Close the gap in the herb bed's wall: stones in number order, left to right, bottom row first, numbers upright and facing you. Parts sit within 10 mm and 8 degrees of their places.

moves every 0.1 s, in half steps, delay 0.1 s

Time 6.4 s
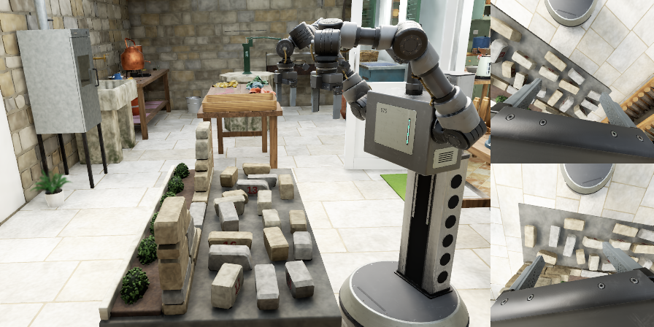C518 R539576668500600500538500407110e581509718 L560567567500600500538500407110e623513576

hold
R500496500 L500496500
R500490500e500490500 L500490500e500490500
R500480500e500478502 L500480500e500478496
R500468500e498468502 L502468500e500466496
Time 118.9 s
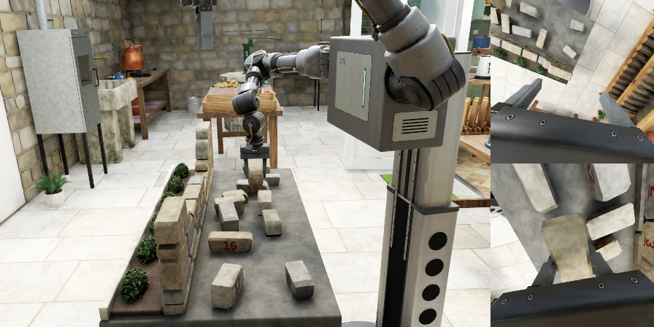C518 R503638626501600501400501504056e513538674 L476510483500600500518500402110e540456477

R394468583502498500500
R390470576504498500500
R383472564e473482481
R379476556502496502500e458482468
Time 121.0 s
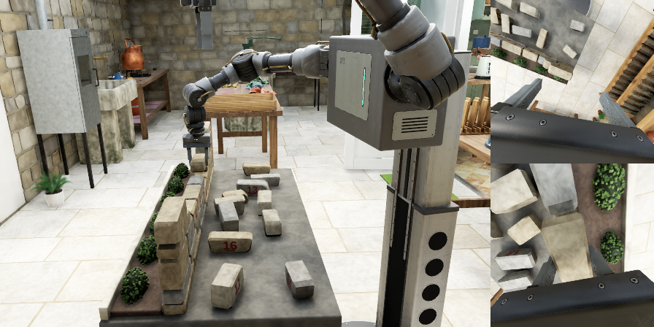C518 R447635655500600503400500501056e500535661 L476510483500600500518500402110e539455476

R500512496502500500500
R500530494
R502540496502498500500
R502538498
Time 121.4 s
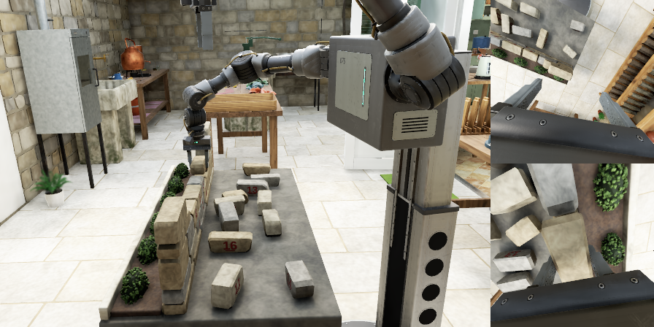C518 R447639655500600503400500500056e499538659 L476510483500600500518500402110e539455476

R502532498
R502522498
R502512500
R500510500500500500520
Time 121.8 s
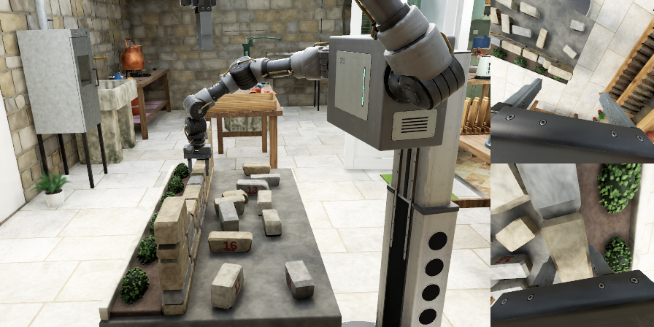C518 R447646655500600504400500500056e498543657 L476510483500600500518500402110e539455476

R500508498
hold
hold
hold
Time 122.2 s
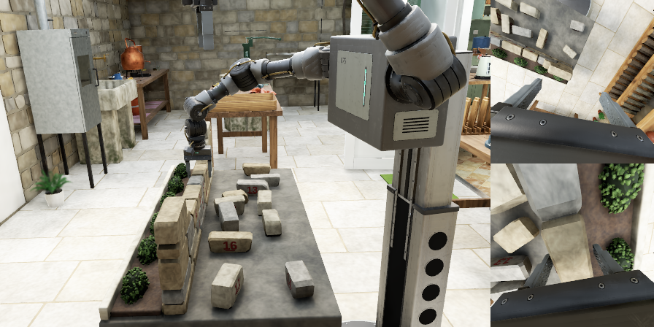C518 R447648654500600504400500500076e498544656 L477510483500600500518500402110e539455476

R502500500
hold
hold
hold
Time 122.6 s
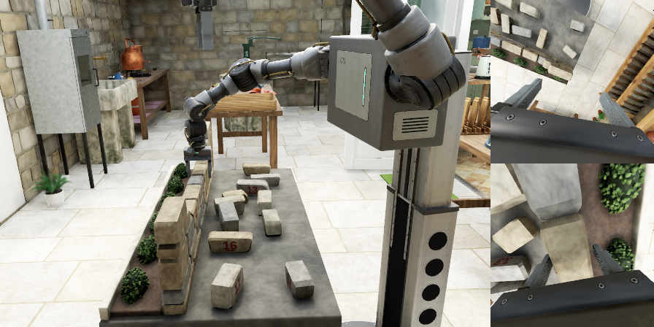C518 R447648655500600504400500500076e498544656 L476510483500600500518500402110e539455476

hold
hold
hold
R500500502
hold
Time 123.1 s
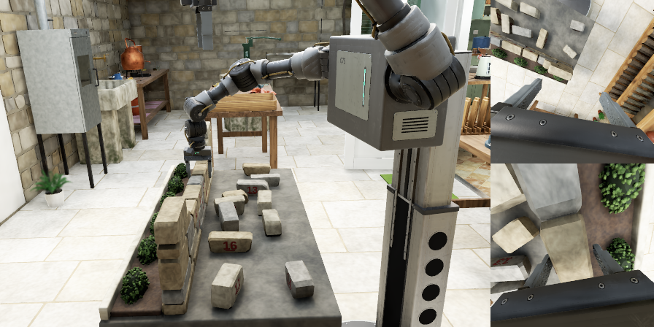C518 R447649655500600504400500500076e498544656 L476510483500600500518500402110e539455476

hold
hold
R500474498
R500442496
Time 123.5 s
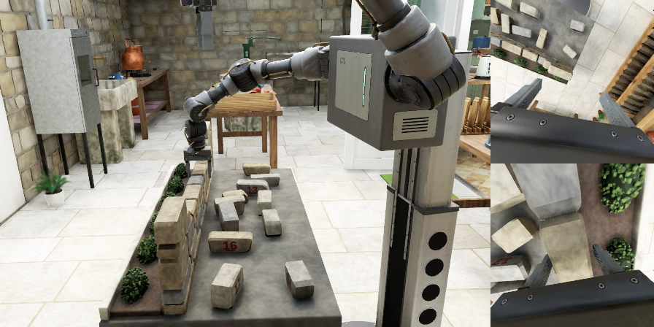C518 R447649655500600504400500500076e498544656 L476510483500600500518500402110e539455476

R502406498500506500500
R512392503500512500503
R531406516500520502500
R554438533500528500500
